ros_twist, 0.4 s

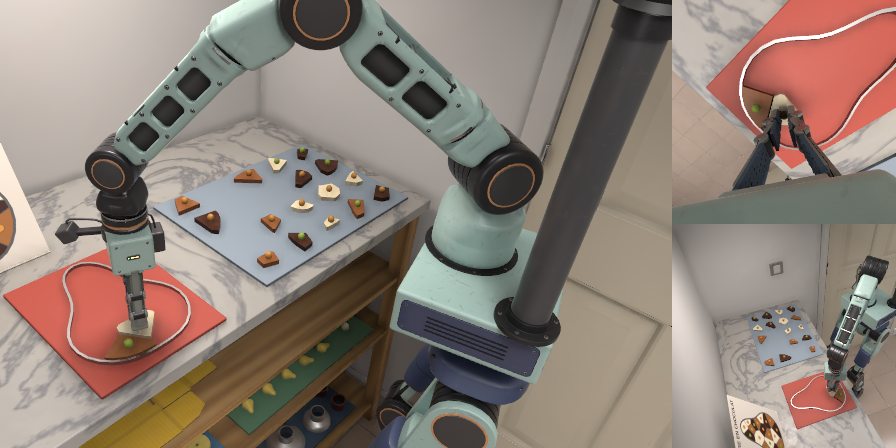R 490 271 44, 0 1 -100, 77 -64 -1, 12. Base. Camera -31 780 719, 29 -77 -56, -90 -42 10

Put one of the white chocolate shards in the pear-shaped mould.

twist: {linear: {x: 0.000, y: 0.001, z: -0.006}, angular: {x: 0.00, y: 0.00, z: 0.00}}
gripper: {position: 0.000}
cmd_vel: {linear: {x: 0.000, y: 0.000}, angular: {z: 0.000}}
